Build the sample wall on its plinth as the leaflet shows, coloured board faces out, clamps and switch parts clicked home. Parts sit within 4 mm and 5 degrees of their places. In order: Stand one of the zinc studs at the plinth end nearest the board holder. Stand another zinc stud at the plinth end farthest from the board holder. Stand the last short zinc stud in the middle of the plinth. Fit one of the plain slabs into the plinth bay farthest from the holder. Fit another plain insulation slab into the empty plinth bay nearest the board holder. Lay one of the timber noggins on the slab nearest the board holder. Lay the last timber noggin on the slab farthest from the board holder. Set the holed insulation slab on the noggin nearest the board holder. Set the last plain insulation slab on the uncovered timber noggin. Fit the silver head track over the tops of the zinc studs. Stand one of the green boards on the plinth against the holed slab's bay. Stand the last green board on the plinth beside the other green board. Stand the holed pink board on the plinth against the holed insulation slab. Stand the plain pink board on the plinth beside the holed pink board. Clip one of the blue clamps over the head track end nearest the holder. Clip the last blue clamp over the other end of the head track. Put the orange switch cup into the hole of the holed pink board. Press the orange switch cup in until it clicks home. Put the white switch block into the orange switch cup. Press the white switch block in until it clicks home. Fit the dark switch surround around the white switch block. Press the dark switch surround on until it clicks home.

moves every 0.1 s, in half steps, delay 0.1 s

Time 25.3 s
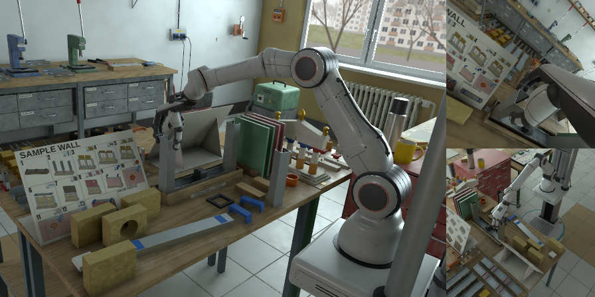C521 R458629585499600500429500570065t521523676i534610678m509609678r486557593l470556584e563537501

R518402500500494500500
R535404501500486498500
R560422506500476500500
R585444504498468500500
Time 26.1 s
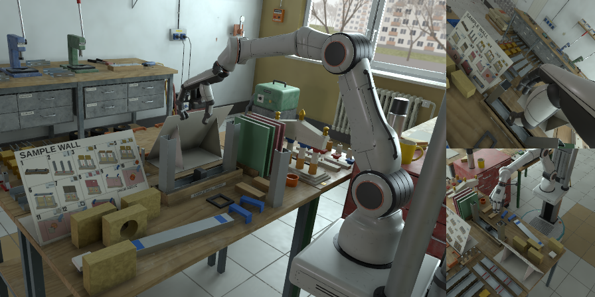C521 R484604587499600501409499541066t521523676i534610678m509609678r486557594l470556584e580526497

R603512505498462498500
R603514505496462499500
R601514505496462499500
R601516503498462498500
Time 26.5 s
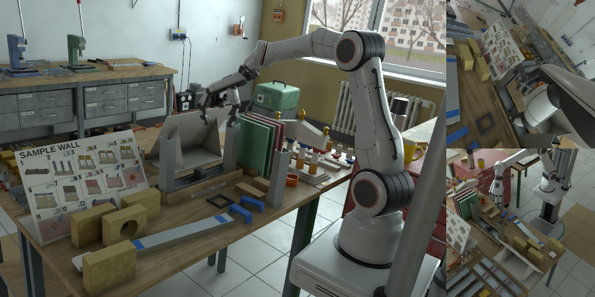C521 R506606588498600501401498513066t521523676i534610678m509609678r486557594l470556584e588524498

R603518503497462497500
R604518500497462497500
R604518500497462497500
R602520501497462497500
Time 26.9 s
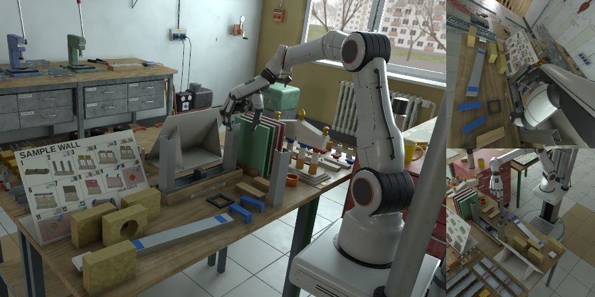C521 R528610589498600501401499485066t521523676i534610678m509609678r486557594l470556584e594525502

R602522501497462497500
R602522499495462497500
R604522498497464497500
R602524499497470497500
